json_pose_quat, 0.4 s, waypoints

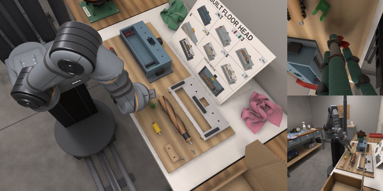R 275 319 66, -40 32 -86, 53 -68 -50, 30. Base. Camera 652 127 894, -39 22 -89, 49 87 0
{"arm": {"position": [0.275, 0.319, 0.066], "rotation": [0.227, -0.907, -0.327, 0.139], "gripper": 0.030}, "base": [0.000, 0.000, 0.000]}

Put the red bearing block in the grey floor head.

{"arm": {"position": [0.270, 0.330, 0.067], "rotation": [0.030, -0.950, -0.304, 0.063], "gripper": 0.000}}
